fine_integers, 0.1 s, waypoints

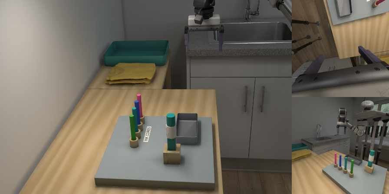R 643 78 276, 0 -1 -100, 95 31 -1, 110. Base. Camera 282 1298 727, 40 -79 -45, -90 -42 -6
64331,7785,27648,18493,25364,-147,11000,0,0,0

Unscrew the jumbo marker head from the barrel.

64007,15204,26937,25506,18374,-158,11000,70,44,-2
